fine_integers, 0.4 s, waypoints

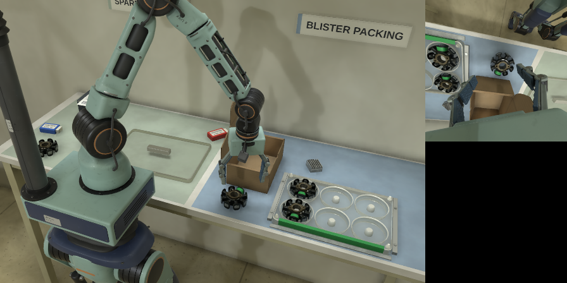R 263 -316 112, 12 5 -99, -44 90 -1, 106. Base. Camera -660 -565 897, 77 29 -56, 36 -93 1
26266,-31606,11173,-6787,29357,369,10589,0,0,0

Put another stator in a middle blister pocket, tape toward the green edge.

26230,-28818,8782,-7804,29122,566,10590,-14,5,-1
